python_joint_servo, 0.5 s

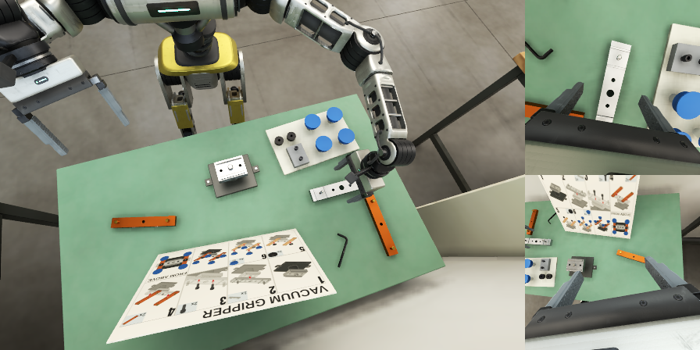R joints 88 48 -48 121 -97 101 44, 429 -155 348, 52 24 -82, 42 -91 0, 110. L joints 70 57 -71 60 -87 85 -82, 515 425 67, 3 -23 -97, -99 -13 0, 99. Torso joints 412. Base. Camera 690 119 762, -32 8 -94, 13 99 4
right.servo_j([1.532, 0.831, -0.841, 2.117, -1.685, 1.763, 0.768])
right.gripper.move(0.110)
left.servo_j([1.224, 0.989, -1.237, 1.041, -1.525, 1.475, -1.427])
left.gripper.move(0.099)
torso.move(0.412)
base.move(0.000, 0.000, 0.000)

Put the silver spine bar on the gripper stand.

left.servo_j([1.148, 0.953, -1.245, 0.965, -1.523, 1.391, -1.488])
left.gripper.move(0.060)
